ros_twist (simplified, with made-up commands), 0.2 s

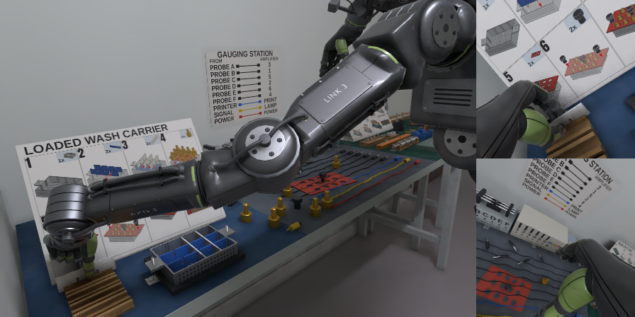R 424 51 363, 0 0 -100, 100 0 0, 96, tips 15 -12 123, 21 106 124, 4 106 125, -13 107 122, -28 104 102. L 272 788 33, 15 4 -99, -95 -26 -15, 9, tips 15 -34 124, 24 -59 126, 6 -59 125, -10 -40 66, -22 -39 59. Base. Camera -326 694 394, 89 -36 -29, -40 -92 -6

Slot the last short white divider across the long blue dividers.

right_twist: {linear: {x: 0.000, y: 0.000, z: 0.000}, angular: {x: 0.00, y: 0.00, z: 0.00}}
right_gripper: {position: 0.096}
right_thumb: {thumb_x: 0.000, thumb_y: 0.000, thumb_z: 0.000}
right_index: {index_x: 0.000, index_y: 0.000, index_z: 0.000}
right_middle: {middle_x: 0.000, middle_y: 0.000, middle_z: 0.000}
right_ring: {ring_x: 0.000, ring_y: 0.000, ring_z: 0.000}
right_little: {little_x: 0.000, little_y: 0.000, little_z: 0.000}
left_twist: {linear: {x: 0.000, y: -0.002, z: -0.003}, angular: {x: 0.00, y: 0.00, z: 0.00}}
left_gripper: {position: 0.008}
left_thumb: {thumb_x: 0.000, thumb_y: -0.012, thumb_z: 0.000}
left_index: {index_x: 0.000, index_y: 0.015, index_z: 0.000}
left_middle: {middle_x: 0.000, middle_y: 0.011, middle_z: 0.003}
left_ring: {ring_x: 0.000, ring_y: 0.000, ring_z: 0.000}
left_little: {little_x: 0.000, little_y: 0.000, little_z: 0.000}
cmd_vel: {linear: {x: 0.000, y: 0.000}, angular: {z: 0.00}}
